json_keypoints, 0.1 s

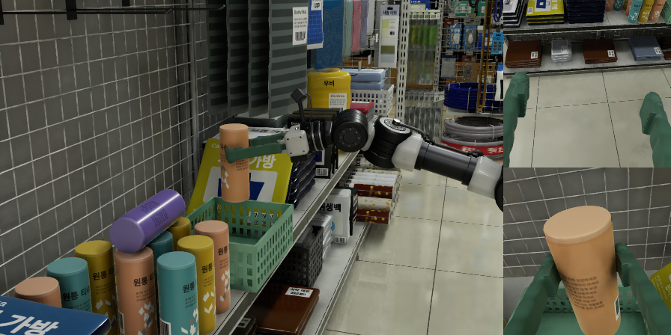R 539 -742 244, 76 -61 -21, -62 -78 1, 59. L 467 490 526, 53 -66 -53, -82 -56 -12, 124. Camera 1089 454 571, -42 -87 -27, -90 44 -1
{"right": {"points": [447.8, -668.4, 269.1, 564.1, -710.4, 243.1, 514.8, -772.6, 244.1]}, "left": {"points": [403.3, 569.6, 589.8, 408.1, 450.0, 517.3, 526.1, 530.6, 535.2]}}

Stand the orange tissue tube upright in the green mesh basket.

{"right": {"points": [446.4, -670.8, 268.4, 560.6, -716.4, 243.2, 514.2, -773.6, 243.8]}, "left": {"points": [403.4, 569.8, 589.5, 408.2, 450.2, 517.0, 526.2, 530.8, 534.9]}}
